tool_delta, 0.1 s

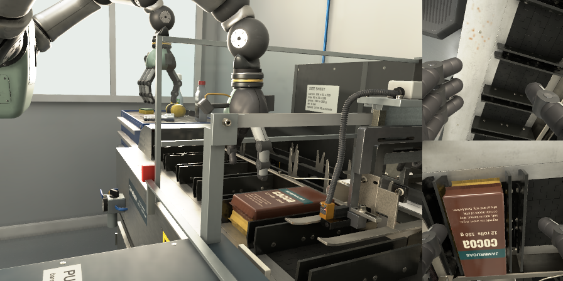R 76 158 634, 5 100 2, -40 0 91, 97, tips 0 -59 146, 23 99 133, 0 56 147, -23 99 133. L -153 59 1034, 0 100 0, 81 0 58, 66, tips 0 45 145, 23 -39 147, 0 -39 147, -23 -39 147. Camera 292, 1 18 98, 100 -4 0

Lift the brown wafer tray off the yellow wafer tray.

R463488515500498500506t500498499i500504496m500503499r500504496 L500500501499500460497t500502500i500501500m500501500r500501500
